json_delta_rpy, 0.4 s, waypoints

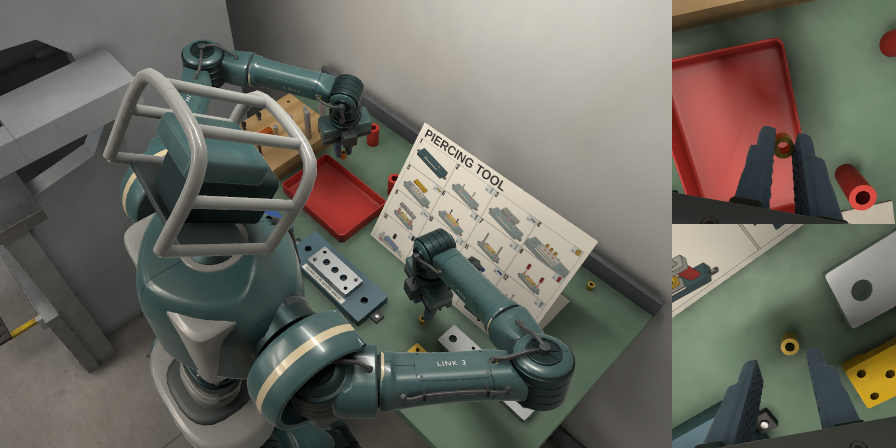R 372 -126 57, 0 0 -100, -24 -97 0, 35. L 468 276 127, 7 17 -98, 94 -33 1, 15. Base. Camera -116 -526 1160, 34 49 -80, 80 -59 -2

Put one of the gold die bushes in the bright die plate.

{"right": {"position": {"x": 0.1, "y": -0.1, "z": -0.1}}, "left": {"position": {"x": -107.5, "y": -103.4, "z": -17.8}, "rotation": {"roll": -3.3, "pitch": 1.2, "yaw": 14.2}, "grip": 0.00}}
